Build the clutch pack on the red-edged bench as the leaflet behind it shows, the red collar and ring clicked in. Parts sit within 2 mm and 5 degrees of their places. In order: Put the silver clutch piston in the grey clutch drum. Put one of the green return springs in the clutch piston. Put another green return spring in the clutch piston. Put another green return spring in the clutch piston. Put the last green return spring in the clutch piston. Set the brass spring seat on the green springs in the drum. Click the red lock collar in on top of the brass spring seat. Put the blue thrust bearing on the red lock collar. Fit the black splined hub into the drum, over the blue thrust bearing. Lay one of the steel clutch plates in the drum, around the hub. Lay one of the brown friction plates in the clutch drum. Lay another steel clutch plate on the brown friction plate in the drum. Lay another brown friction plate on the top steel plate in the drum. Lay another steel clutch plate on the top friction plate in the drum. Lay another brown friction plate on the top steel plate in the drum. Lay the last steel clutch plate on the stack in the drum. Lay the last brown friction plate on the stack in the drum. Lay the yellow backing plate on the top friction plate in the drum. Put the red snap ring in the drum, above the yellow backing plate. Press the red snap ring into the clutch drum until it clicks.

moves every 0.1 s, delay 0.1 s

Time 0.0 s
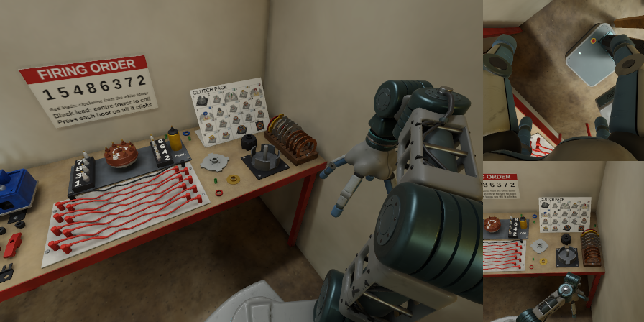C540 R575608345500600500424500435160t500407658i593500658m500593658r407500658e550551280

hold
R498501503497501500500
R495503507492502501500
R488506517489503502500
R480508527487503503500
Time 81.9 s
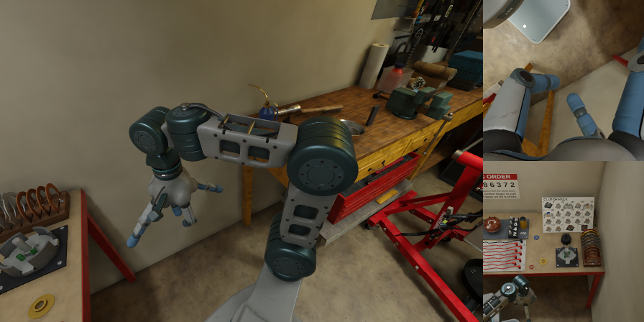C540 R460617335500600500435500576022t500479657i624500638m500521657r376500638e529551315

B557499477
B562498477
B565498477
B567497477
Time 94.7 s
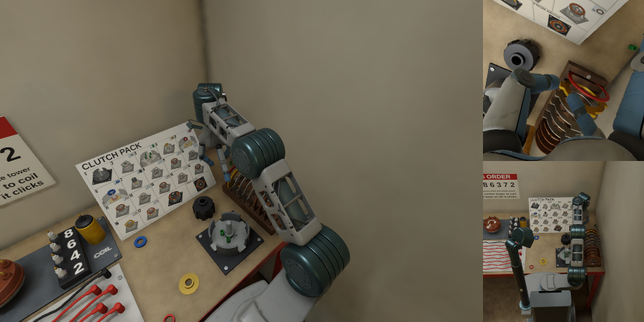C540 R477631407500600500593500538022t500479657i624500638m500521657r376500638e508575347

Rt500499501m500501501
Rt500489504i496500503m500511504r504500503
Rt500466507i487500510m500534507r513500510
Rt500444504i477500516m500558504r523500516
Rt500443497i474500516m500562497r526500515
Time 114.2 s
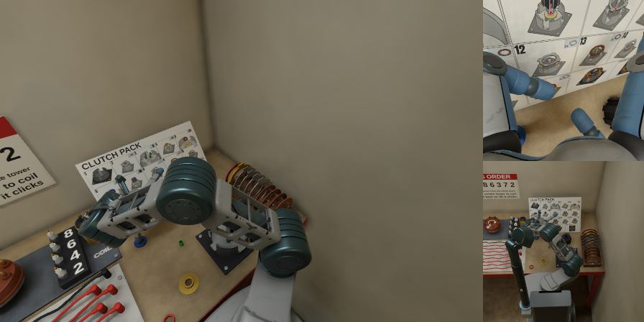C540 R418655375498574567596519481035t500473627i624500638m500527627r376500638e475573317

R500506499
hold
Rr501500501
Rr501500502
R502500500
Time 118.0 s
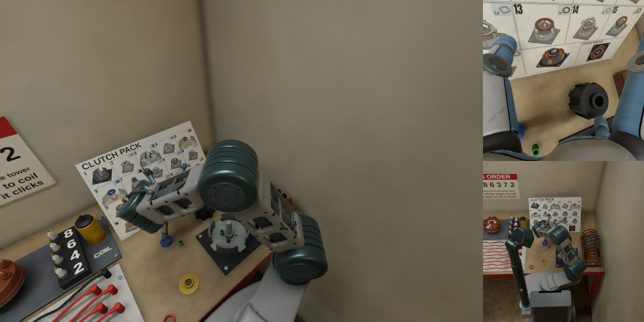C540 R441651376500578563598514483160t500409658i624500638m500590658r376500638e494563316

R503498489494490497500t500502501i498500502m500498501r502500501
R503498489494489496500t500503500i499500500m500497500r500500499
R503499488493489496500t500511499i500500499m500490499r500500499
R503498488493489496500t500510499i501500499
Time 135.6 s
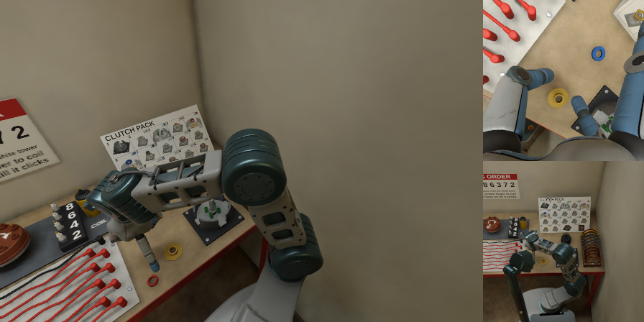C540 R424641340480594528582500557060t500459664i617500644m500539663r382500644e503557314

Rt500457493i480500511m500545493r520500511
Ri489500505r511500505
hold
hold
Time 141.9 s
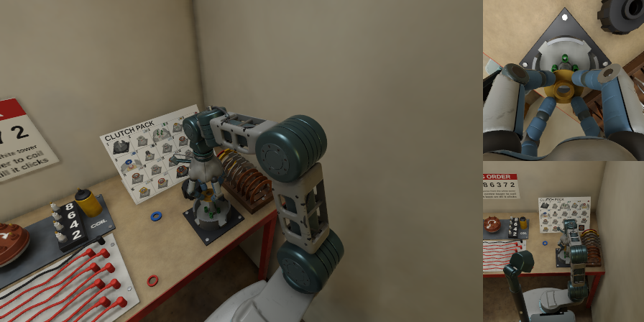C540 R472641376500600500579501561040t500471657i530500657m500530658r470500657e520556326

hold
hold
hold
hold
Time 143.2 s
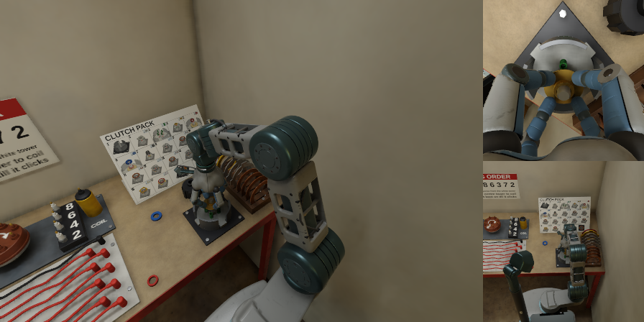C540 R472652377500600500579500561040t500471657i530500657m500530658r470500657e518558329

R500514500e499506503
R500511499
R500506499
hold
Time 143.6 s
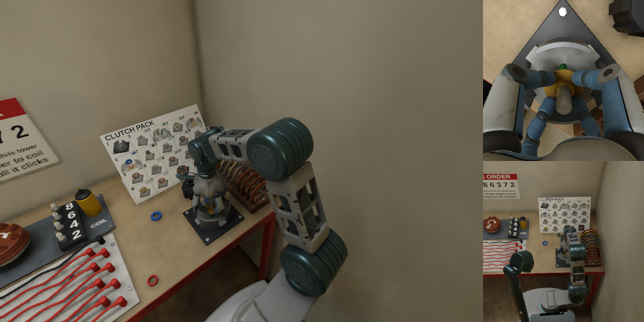C540 R472658377500600500579500561040t500471657i530500657m500530658r470500657e517560330

hold
hold
hold
hold
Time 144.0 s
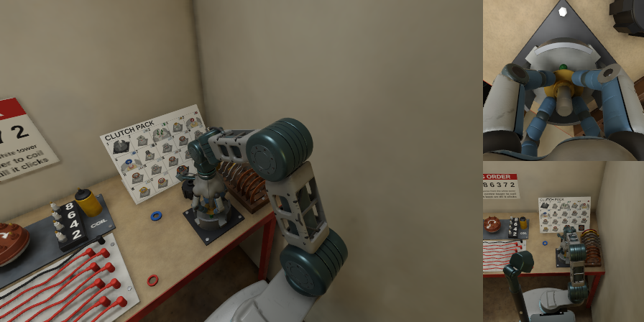C540 R472658377500600500579500561040t500471657i530500657m500530658r470500657e516560330

R500501500m500481492r518500493
Rt500507497i487500494m500486494r513500495
Rt500499500i498500498m500497498r502500499
Rt500494501i505500500m500504500r495500501
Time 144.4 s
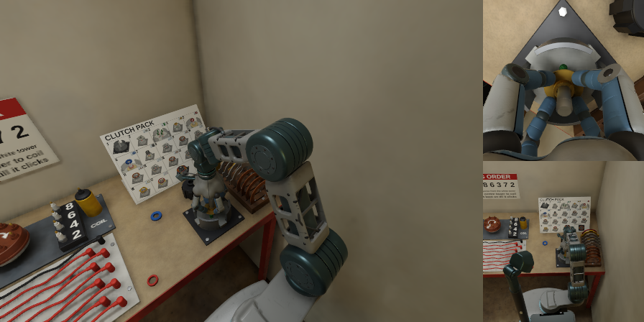C540 R472658377500600500579500561040t500471657i530500657m500530657r470500657e516560330

Rt500493501i506500501m500506500r494500501
Rt500493501i507500501m500507501r493500501
Ri504500501m500506501r493500501
Rt500499500i501500500m500503500r495500500
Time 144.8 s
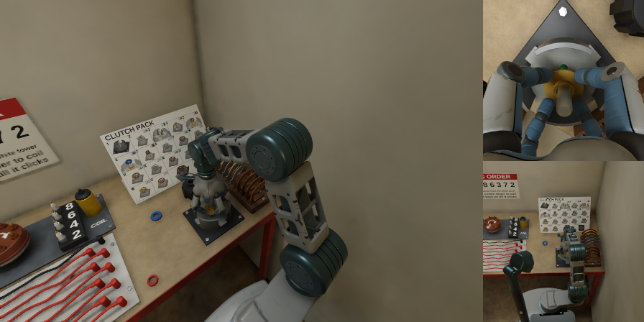C540 R472659376500600500579500561052t500464657i535500657m500535657r466500657e516560330

R500498500t500501500m500499500r498500500
R500487500m500499500r501500500
R500476500
R500473500r502500500
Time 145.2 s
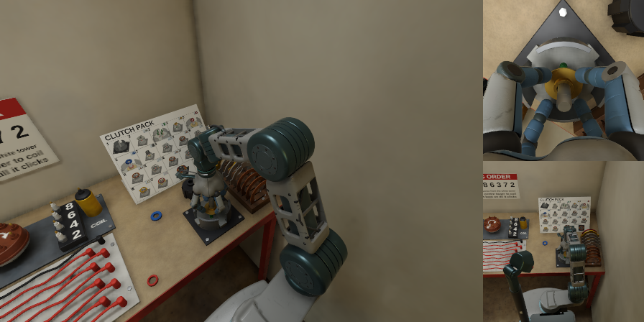C540 R472655376500600500579500561052t500464657i536500658m500536658r463500657e517559330

R500477500
R500486501
hold
hold
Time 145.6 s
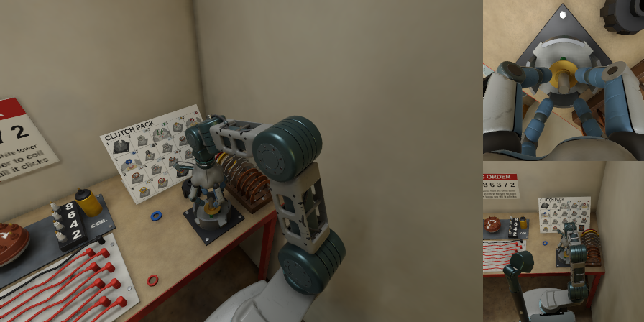C540 R472647377500600500579500561052t500465657i536500658m500536658r464500657e519557327

hold
Rt500497501i504500501m500502501r495500502
Rt500483504i519500504m500516504r478500504
Rt500465505i554500501m500537505r441500499
Rt500454501i570500490m500550500r427500487
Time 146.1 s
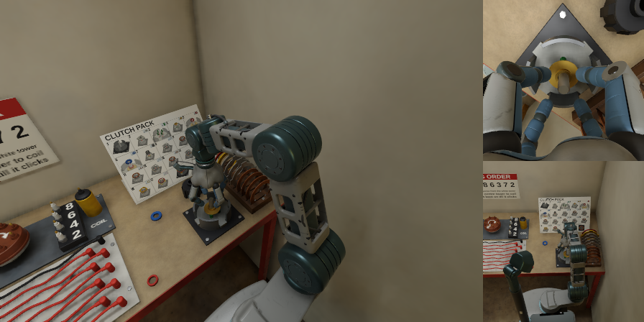C540 R472647377500600500579500561060t500460659i540500659m500539659r459500659e519557327

Rt500459496i570500477m500544496r438500482
Rt500474495r465500483
Ri521500487r483500488
Ri509500493r488500491
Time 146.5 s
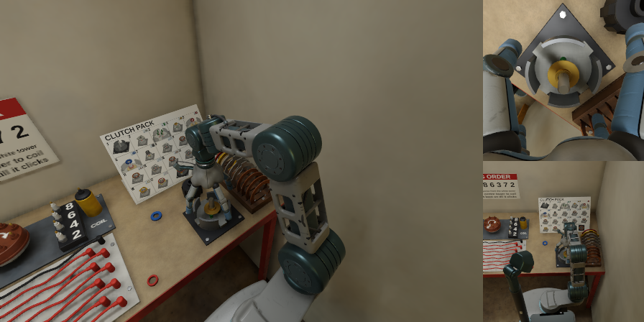C540 R472647377500600500579500561159t500411659i615500645m500589659r388500647e519557327

hold
R498500498500497500500t500505500m500496500
R495499495500493500500i501500499
R492499492500488500500t500507501m500495501
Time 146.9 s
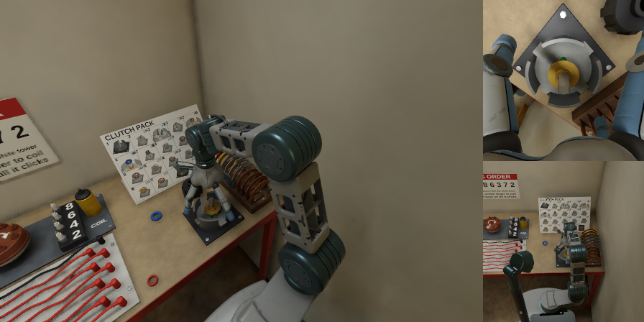C540 R472647376500600500578500562160t500408658i623500639m500592658r376500638e519557327

R489499489500484500500t500503501i499500501m500493502r501500501
R488500487500482500500t500503499i500500499m500497499r501500500
R488500486500482500500t500509499m500491499r500500499
R488501486500481500500t500509499i501500499m500492499r499500499
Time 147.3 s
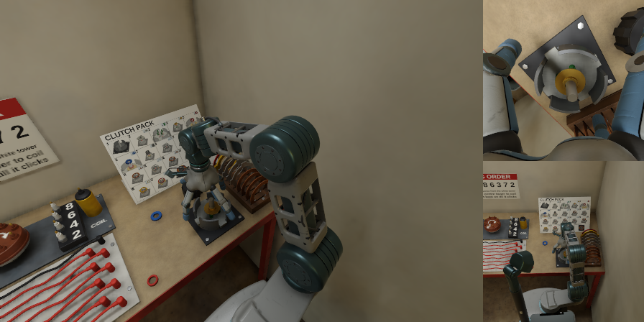C540 R468647372500600500563500578152t500414659i623500639m500585659r377500639e518557326

R488502486500481500500t500511499m500490499
R488503486500481500500t500511500m500489500
R488502485500482500500t500511500m500489500
R488502485499482500500t500512500m500489500
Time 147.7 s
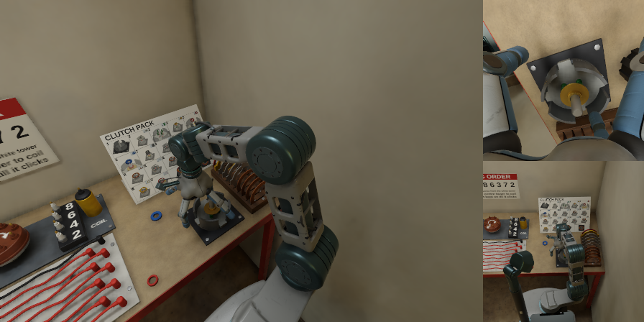C540 R463648366500600500539500592128t500427657i624500638m500575658r375500637e516556325

R488503484499481500500t500512500m500489500
R488504484500481500500t500512500m500489500
R488504484500481500500t500511500m500489500
R489503484500481500500t500512500m500489500
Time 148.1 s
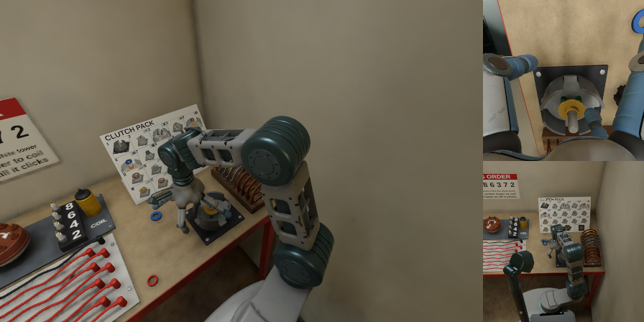C540 R457649359500600500512500599101t500442658i624500638m500562658r375500638e514556324

R488504484500482500500t500505500m500488500
R488504483500482500500t500510492m500488496
R488504482500481500500t500507492m500488486e494503495
R488504482500481500500t500511479m500488479
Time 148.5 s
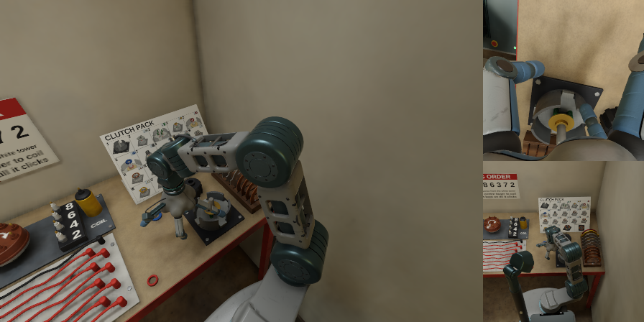C540 R452651353500600500484500599077t500452656i624500638m500549657r375500638e511556323

R489504482500481501500t500509484m500490484
R487505483499481501500t500504497i498500502m500495500r503500503
R487505482499482500500t500505491i499500500m500492487r501500500
R488505481500482500500t500499499m500501499
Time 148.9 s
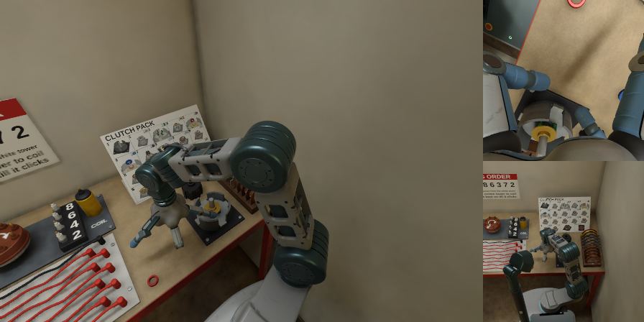C540 R447653345500600500457500590053t500464638i624500638m500536640r376500638e508557321

R487506480500481500500t500501496i499500501m500497496r501500501
R488506480500481500500t500506492i501500499m500496492r499500499
R487506480500481500500t500500499i500500499m500500499r500500499
R487506480500482500500t500501499i498500502m500497497r502500502
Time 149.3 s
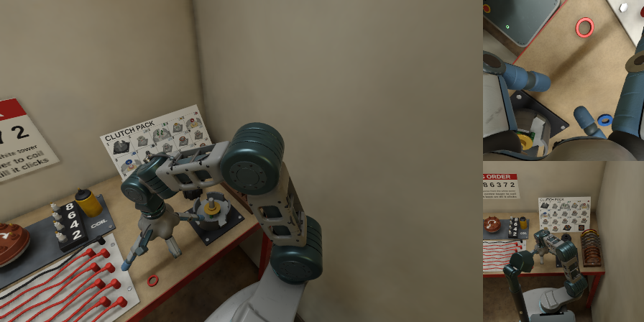C540 R441655337500600500434500575047t500467635i623500639m500533636r377500639e504557321

R487506479500482500500t500500497i500500499m500501495r499500499
R487506478500481500500m500496494r499500499
R487506478500481500500m500500495
R487507478500482500500t500503498m500496498
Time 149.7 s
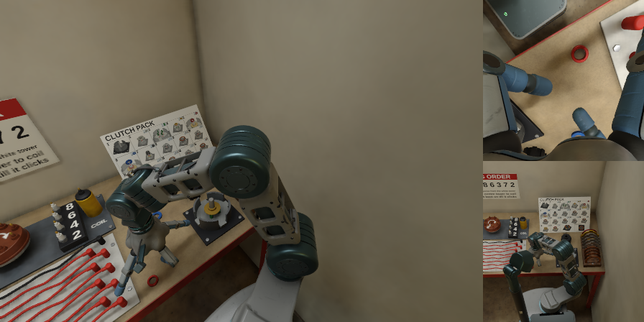C540 R436658328500600500416500554042t500469630i624500639m500530630r376500638e498558319

R488508478500482500500t500503498m500496497r501500501
R490509482499485500500t500505497i496500503m500493496r505500504
R494512489499491501500t500501499i499500500m500498499r500500501
R497511496t500503498i498500502m500496498r503500503e496507497
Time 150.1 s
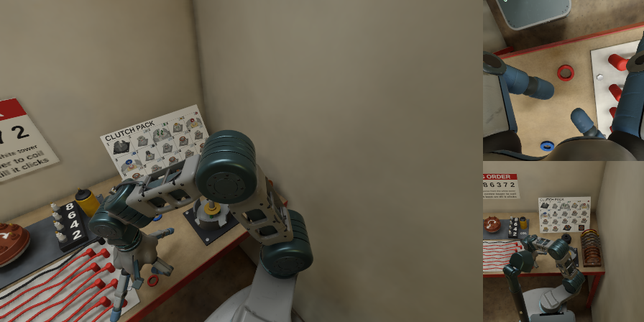C540 R431661319501600500405501531035t500472627i624500639m500526626r377500639e492559318

R500506499500499500500t500500501i502500498m500502502r497500498e499504498
hold
Rt500500501
hold
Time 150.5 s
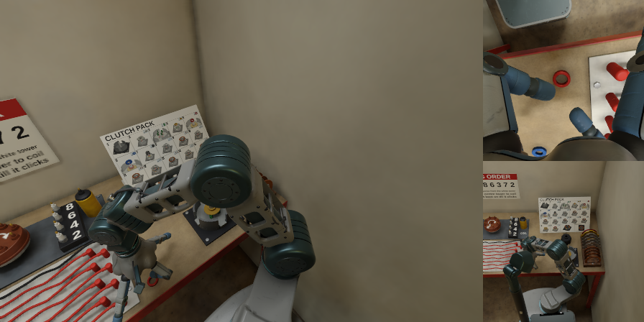C540 R430665318500600500404500527033t500473627i624500639m500525627r377500639e491561317

R501504500
R502513501
R502519501500501500500
R502521501
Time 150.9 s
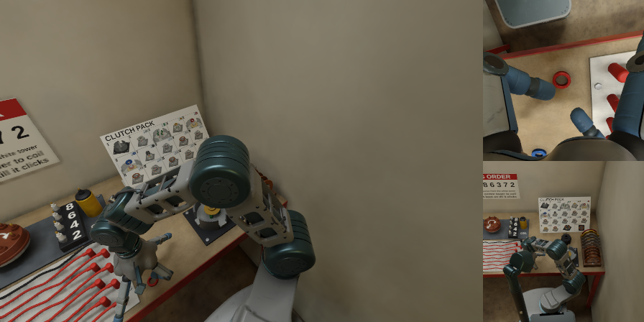C540 R430667318500600500404500527034t500474628i624500638m500526627r376500638e490562317

R501520500
R500519500
R500516500
R500513500
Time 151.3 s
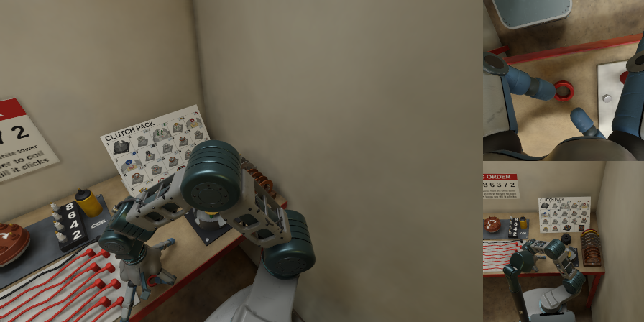C540 R431676318500600500404500528034t500474628i624500638m500526627r376500638e486564317

R501508500
R500504500
hold
hold
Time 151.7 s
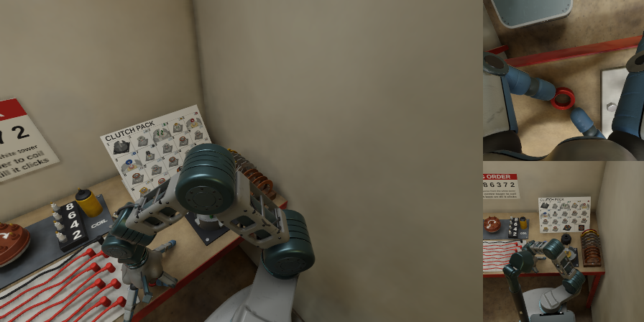C540 R430679319500600501404500528034t500474628i624500638m500526627r374500636e484566317

Rr502500502
Rt500505500m500495500
hold
Rt500505500m500495500
Rt500505500m500495500
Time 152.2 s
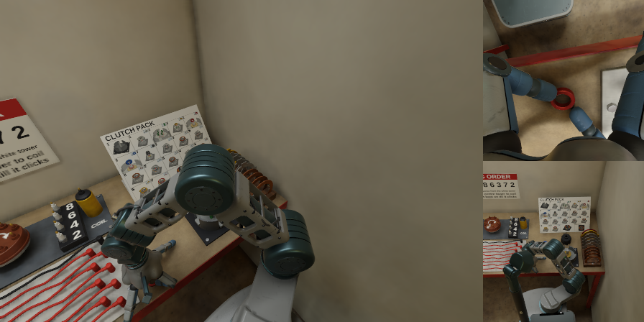C540 R430679318500600501404500528027t500477628i624500638m500523627r374500636e484566317

Rt500501499m500499499
Rt500501498i498500501m500498498r503500503
Ri495500504m500497497r507500506
Rt500502498i493500506r507500507
Rt500502499i493500505
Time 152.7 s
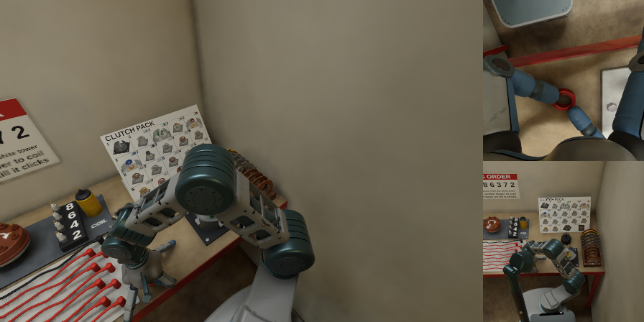C540 R430679319500600501404500528022t500479627i622500640m500521627r374500637e484566317

Ri493500505
Ri493500505m500497498r507500507
Ri493500505
Ri493500504r507500507
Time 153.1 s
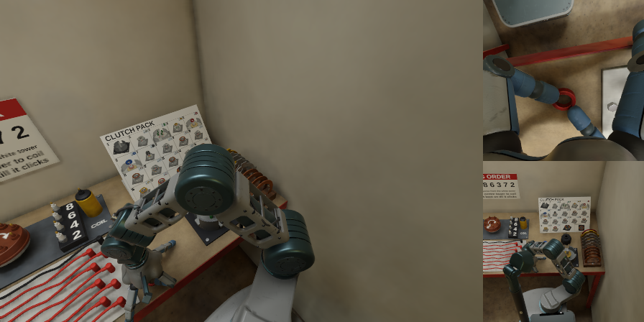C540 R430679319500600502404500528022t500480627i614500646m500521627r376500638e484566317

R501496499i493500505
R500485500i493500504
R502474503i494500504r508500506
R506467509499499500500i492500504r508500506
